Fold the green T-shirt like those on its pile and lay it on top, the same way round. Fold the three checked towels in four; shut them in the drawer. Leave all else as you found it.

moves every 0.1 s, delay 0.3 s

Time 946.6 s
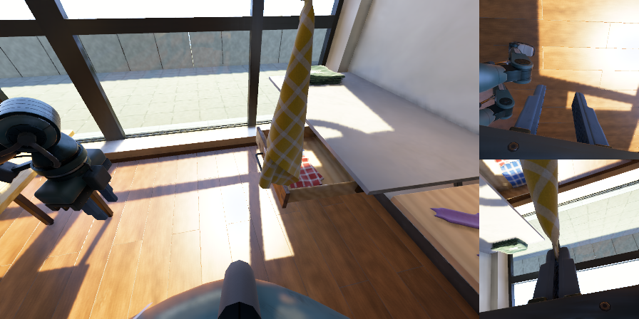C542 R524499350494567574400500492003e590500285 L425589310500600505502495600034e367549257 E500541

B566515479
B562515481
B559514482
B554512484
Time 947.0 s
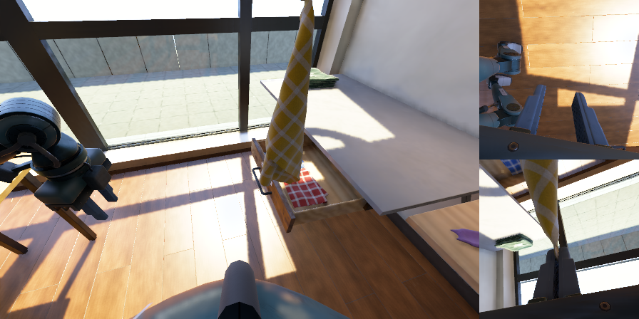C542 R524499350494567574400500492003e590500288 L425589310500600505502495600034e366549262 E500541

B548511485
B543510487
B537509488
B531508490
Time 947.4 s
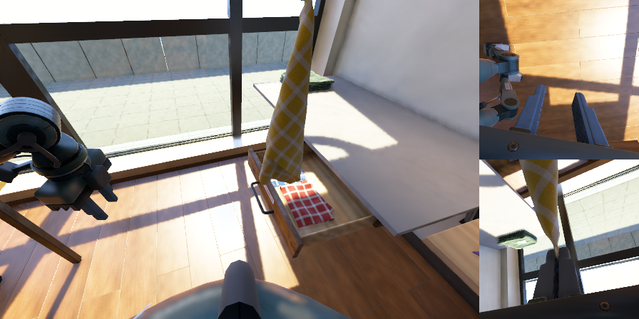C542 R524499350494567574400500492003e590500285 L425589310500600505502495600034e366549258 E500541

B524506492
B517504495
B510502497
B504501499
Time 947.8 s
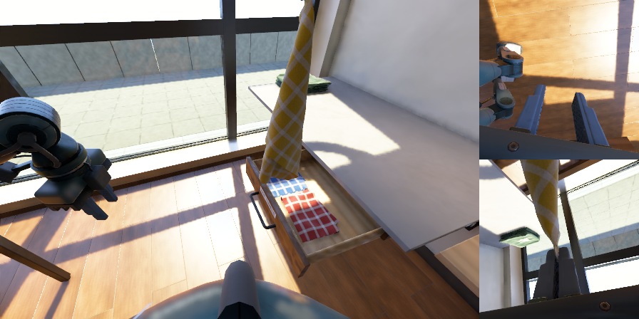C542 R524499350494567574400500492003e590500287 L425589310500600505502495600034e366549262 E500541

B503503497
B507507494
B512511490
B517515486
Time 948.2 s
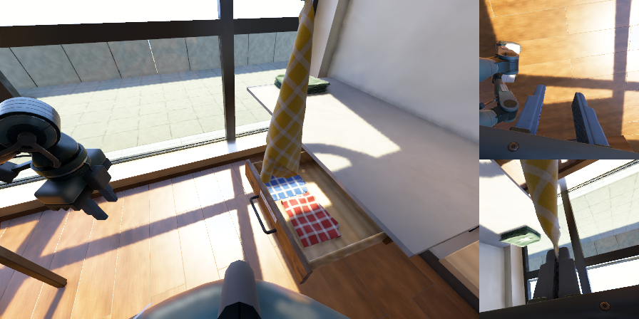C542 R524499350494567574400500492003e590500288 L425589310500600505502495600034e366549262 E500541

B522518482
B526522478
B529525475
B533528472
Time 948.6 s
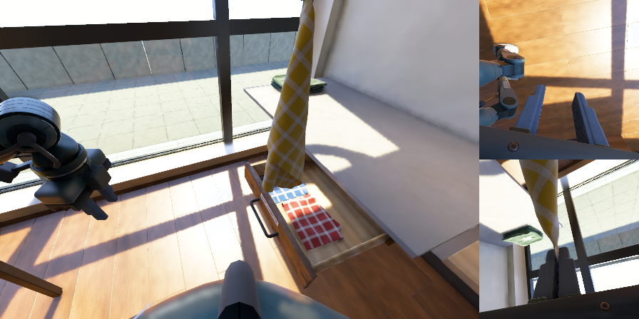C542 R524499350494567574400500492003e590500288 L425589310500600505502495600034e366549262 E500541

B536531470
B539533468
B541535466
B543536464
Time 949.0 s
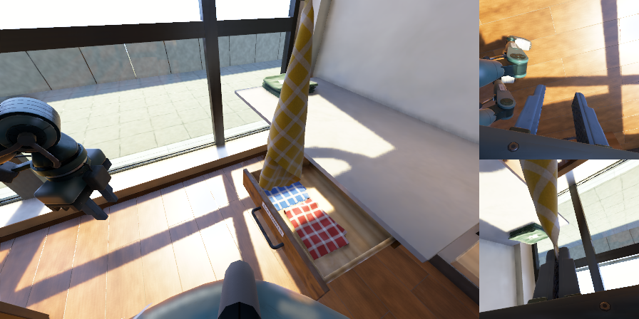C542 R524499350494567574400500492003e590500288 L425589310500600505502495600034e366549262 E500541

B544537463
B545537462
B546538462
B545538462
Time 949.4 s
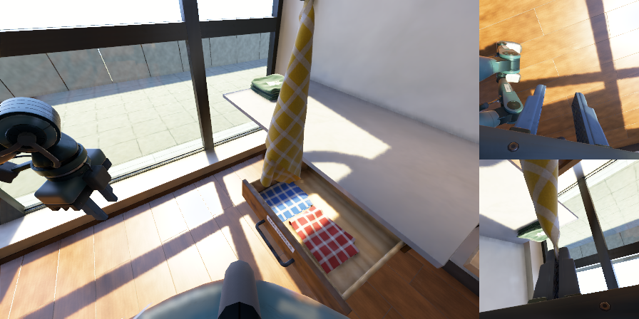C542 R524499350494567574400500492003e591500287 L425589310500600505502495600034e368549258 E500541

B544537463
B543536464
B542535465
B539533467
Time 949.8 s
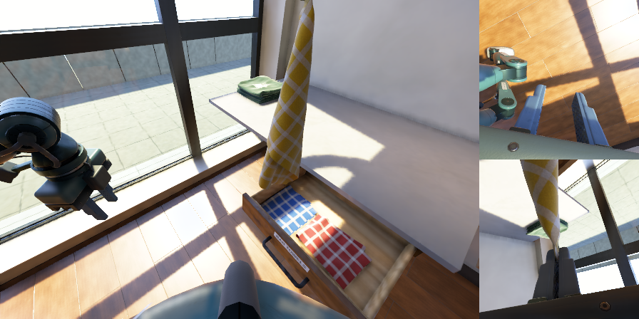C542 R524499350494567574400500492002e590500288 L425589310500600505502495600034e366549262 E500541

B536531469
B533528472
B529525475
B526522478
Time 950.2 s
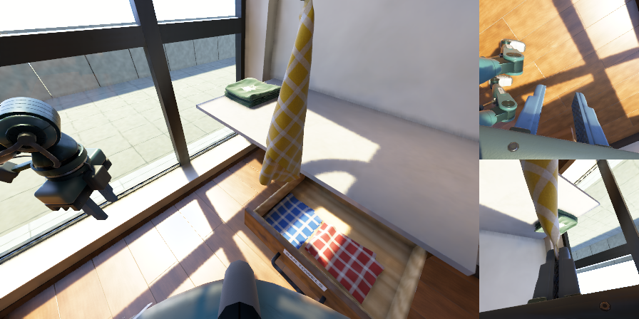C542 R524499350494567574400500492002e591500287 L425589310500600505502495600034e367549258 E500541

B522519482
B517515486
B512511489
B508507493
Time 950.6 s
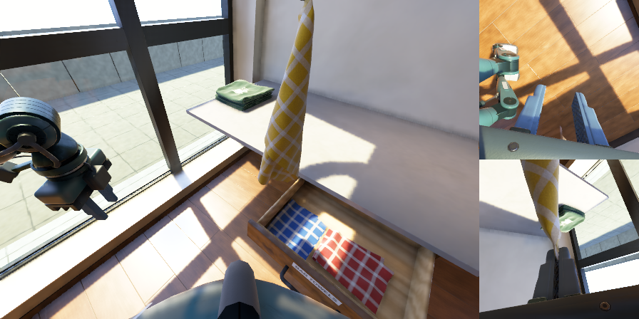C542 R524499350494567574400500492002e591500287 L425589310500600505502495600034e367549260 E500541

hold
B502503498
B503505496
B507510492
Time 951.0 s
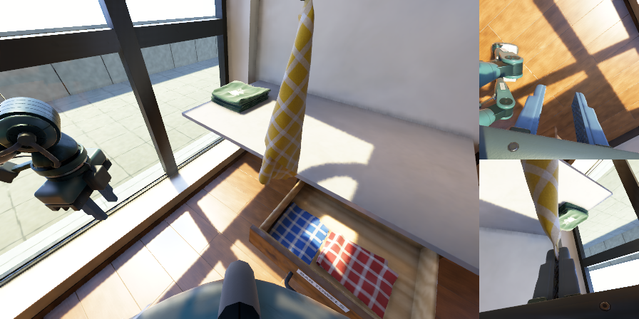C542 R524499350494567574400500492002e590500288 L425589310500600505502495600034e366549262 E500541

B510514488
B513519485
B515522483
B518525480
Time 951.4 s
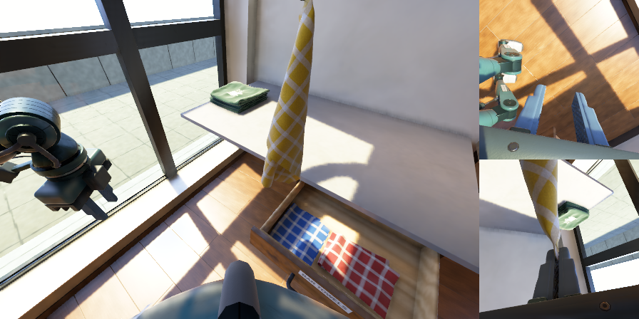C542 R524499350494567574400500492002e590500288 L425589310500600505502495600034e366549262 E500541

B520528477
B522531475
B524533473
B525535471
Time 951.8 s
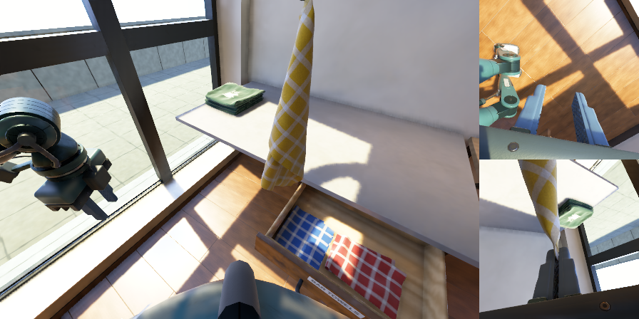C542 R524499350494567574400500492002e590500288 L425589310500600505502495600034e366549262 E500541

B526537470
B527538469
B528539468
B529539468
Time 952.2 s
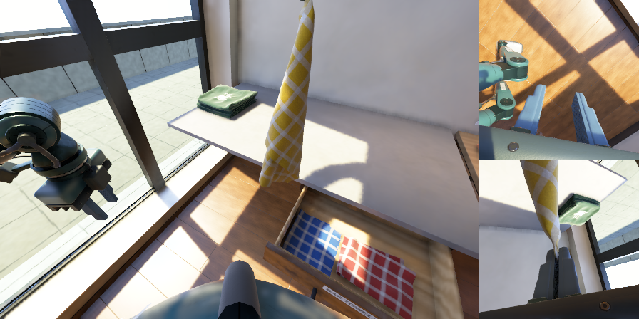C542 R524499350494567574400500492002e590500288 L425589310500600505502495600034e366549262 E500541

B528538469
B528538469
B526537469
B525535471
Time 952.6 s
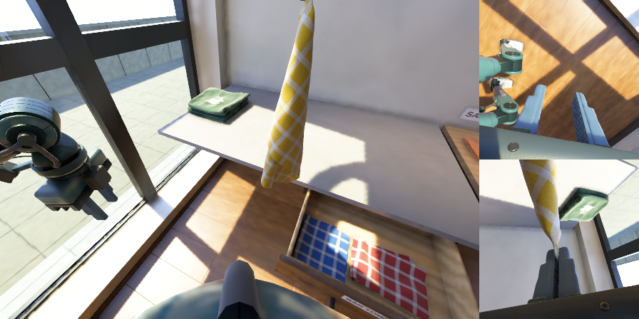C542 R524499350494567574400500492002e590500288 L425589310500600505502495600034e366549262 E500541

B524533473
B523531475
B520528477
B518525479
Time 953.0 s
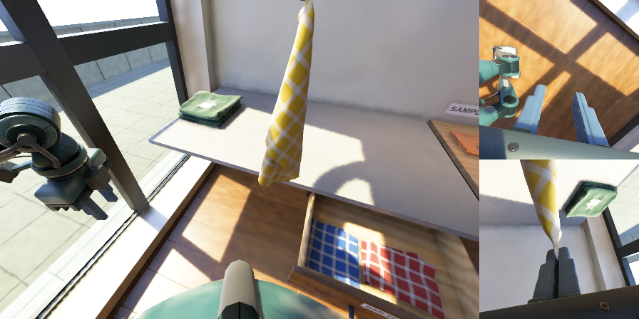C542 R524499350494567574400500492002e590500288 L425589310500600505502495600034e366549262 E500541

B515522482
B513519485
B510515488
B508511491
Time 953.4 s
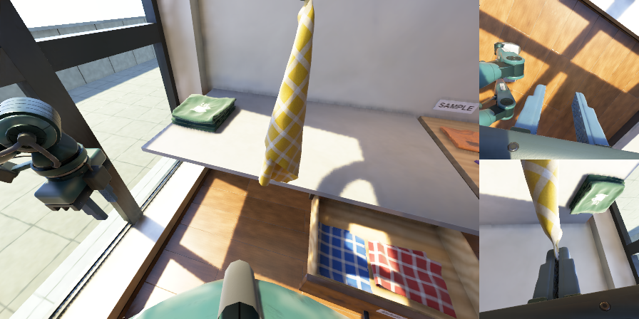C542 R524499350494567574400500492002e591500288 L425589310500600505502495600034e367549260 E500541

B505506495
B503503497
B506505494
B516511485
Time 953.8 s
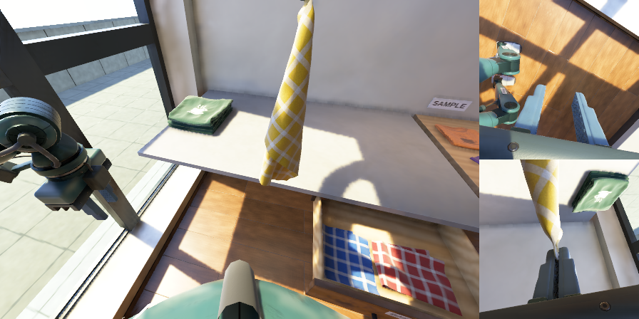C542 R524499350494567574400500492002e590500288 L425589310500600505502495600034e366549262 E500541

B528519474
B538525465
B545529458
B549531455
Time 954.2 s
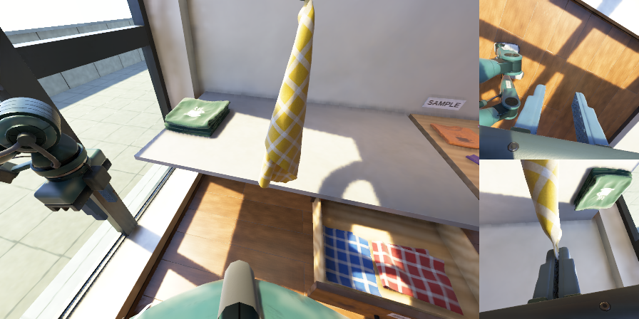C541 R524499350494567574400500492002e590500289 L425589310500600506502494600034e366549263 E500541

B550532454
B547530457
B541526462
B533521469
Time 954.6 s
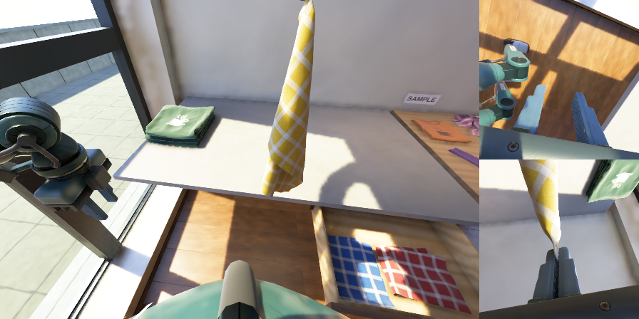C542 R524499350494567574400500492002e591500287 L425589310500600505502495600034e367549257 E500541

B524515477
B513508488
B507502496
B511499499
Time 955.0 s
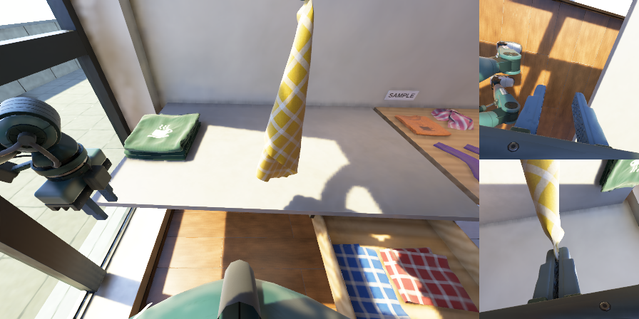C542 R524499350494567574400500492002e590500287 L425589310500600505502495600034e367549259 E500541

B524498498
B538497496
B550496494
B558496493
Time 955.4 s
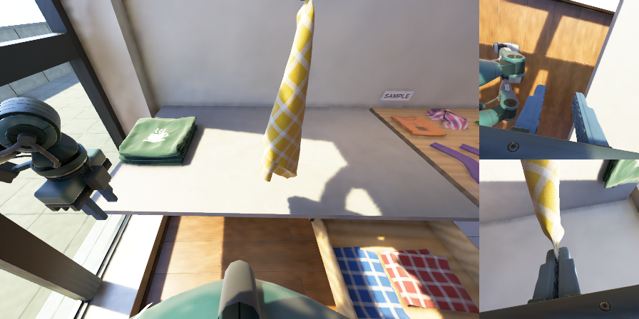C541 R524499350494566575400500492002e590500288 L425589310500600506502494600034e366549262 E500541

B563496493
B566495493
B565495493
B563495493
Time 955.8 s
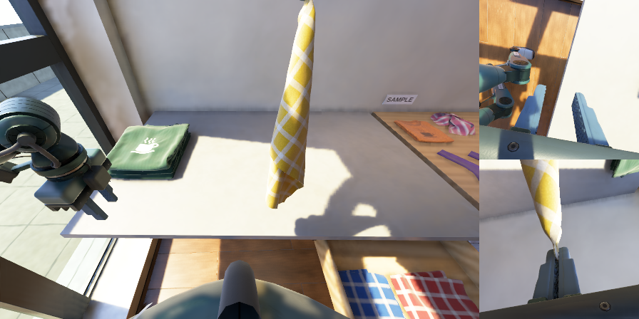C542 R524499350494567574400500492002e590500288 L425589310500600505502495600034e366549262 E500541

B557496494
B549497495
B539497496
B526498497
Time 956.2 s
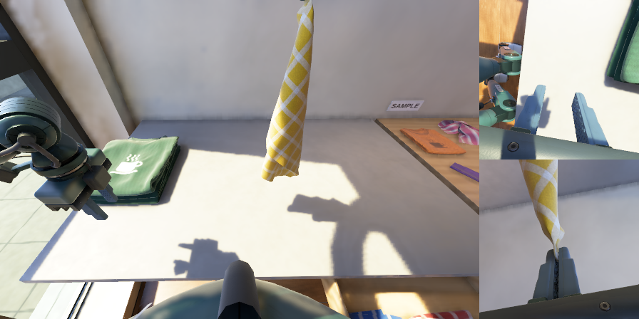C542 R524499350494567574400500492002e589500285 L425589310500600505502495600034e366549258 E500541

B513499498
hold
hold
hold
